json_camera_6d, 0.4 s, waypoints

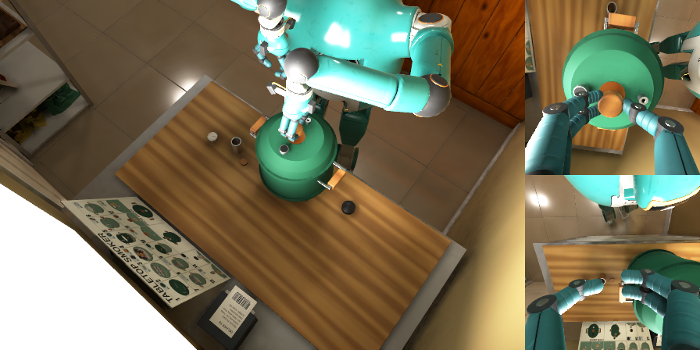R 34 -295 1149, 6 43 90, 79 53 -31, 22, tips 0 -20 130, 12 18 130, -12 19 131. L 88 -123 1059, 4 44 90, 58 -74 34, 24, tips 0 20 144, 12 -21 146, -12 -21 146. Base. Camera 2087, -6 -42 -90
{"right": {"position": [0.034, -0.295, 1.149], "rotation": [0.615, -0.726, 0.309, 0.786, 0.534, -0.311], "gripper": 0.022, "thumb": [0.000, -0.020, 0.130], "index": [0.012, 0.018, 0.130], "middle": [-0.012, 0.019, 0.131]}, "left": {"position": [0.088, -0.123, 1.059], "rotation": [-0.817, -0.504, 0.279, 0.575, -0.744, 0.340], "gripper": 0.024, "thumb": [0.000, 0.020, 0.144], "index": [0.012, -0.021, 0.146], "middle": [-0.012, -0.021, 0.146]}, "base": [0.000, 0.000, 0.000]}

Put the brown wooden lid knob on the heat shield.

{"right": {"position": [0.034, -0.294, 1.149], "rotation": [0.615, -0.726, 0.309, 0.786, 0.534, -0.310], "gripper": 0.022, "thumb": [0.000, -0.021, 0.130], "index": [0.012, 0.019, 0.130], "middle": [-0.012, 0.019, 0.131]}, "left": {"position": [0.089, -0.118, 1.063], "rotation": [-0.272, -0.860, 0.432, 0.961, -0.261, 0.087], "gripper": 0.009, "thumb": [0.000, -0.013, 0.126], "index": [0.012, 0.005, 0.135], "middle": [-0.012, 0.007, 0.134]}, "base": [0.000, 0.000, 0.000]}
